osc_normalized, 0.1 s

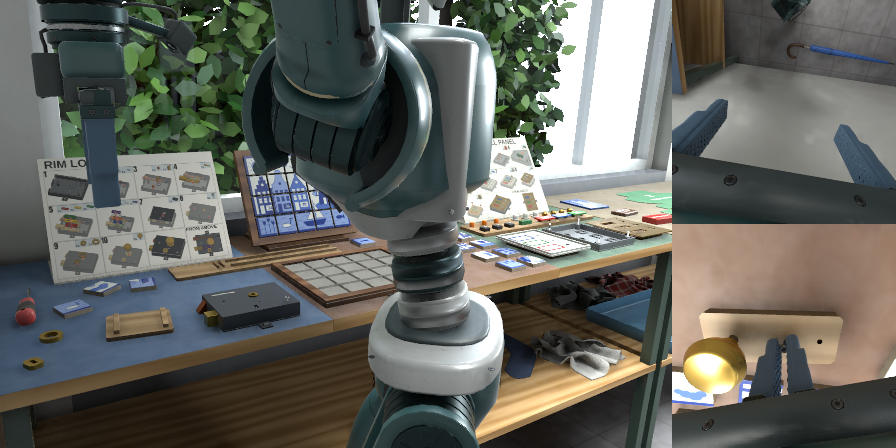R 8 -751 36, 0 -1 -100, 92 -38 0, 8. L 252 299 359, -1 -1 -100, -64 76 0, 110. Base. Camera -84 737 452, 24 -94 -25, -97 -25 2

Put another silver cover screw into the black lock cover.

[0.000, 0.000, 0.040, 0.000, 0.000, 0.000, 1.00, 0.000, 0.000, 0.000, 0.000, 0.000, 0.000, -1.00, 0.000, 0.000, 0.000]
